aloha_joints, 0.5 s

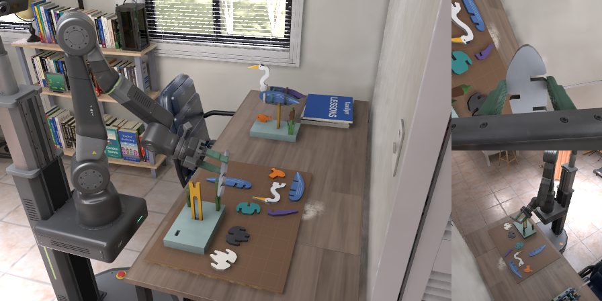R joints -36 13 126 46 -33 81, 460 130 247, 90 18 -38, 42 -29 86, 58. Torso joints 417. Base. Camera 835 -877 952, -29 81 -52, 95 32 -3
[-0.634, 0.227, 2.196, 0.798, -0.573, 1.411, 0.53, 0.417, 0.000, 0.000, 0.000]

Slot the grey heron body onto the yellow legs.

[-1.001, 0.338, 2.327, 1.121, -1.232, 1.474, 0.44, 0.417, 0.000, 0.000, 0.000]
